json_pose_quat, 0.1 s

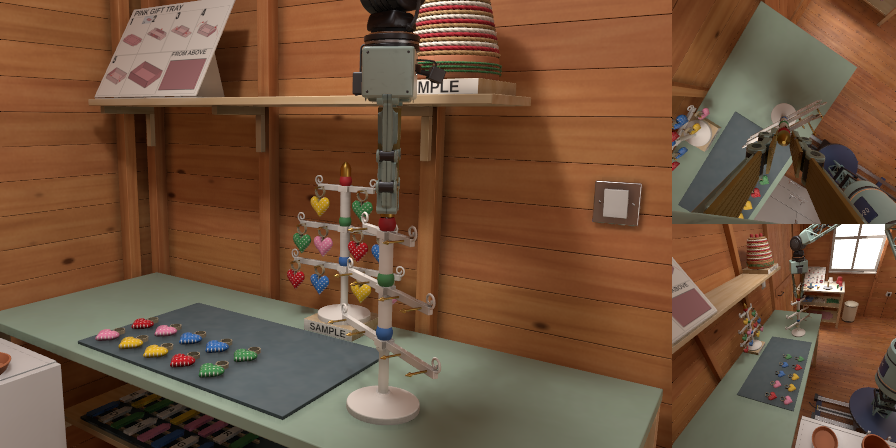R 802 -216 376, 0 0 -100, -90 -43 0, 25. Base. Camera -80 -737 510, 80 57 -17, 58 -81 1
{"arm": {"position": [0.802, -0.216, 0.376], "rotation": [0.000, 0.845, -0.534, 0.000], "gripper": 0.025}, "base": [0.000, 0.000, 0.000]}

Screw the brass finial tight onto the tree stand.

{"arm": {"position": [0.802, -0.216, 0.375], "rotation": [0.000, 0.734, -0.679, 0.000], "gripper": 0.017}}
